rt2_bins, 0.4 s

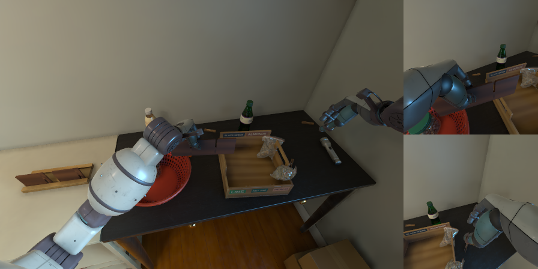R 726 -312 1098, 19 41 -89, 95 -32 6, 30, tips 21 33 153, 30 83 154, 6 84 155. L 640 142 979, 20 -34 -92, -95 -30 -9, 0, tips 22 -46 153, 30 -66 154, 6 -66 155. Base. Head 12 44. Camera 140 17 1528, 70 15 -69, 21 -98 0

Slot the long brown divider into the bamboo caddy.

0 125 155 128 107 134 179 190 128 128 128 128 128 128 128 128 128 142 53 132 125 123 126 255 128 128 128 128 128 128 128 128 128 128 128 128 128 128
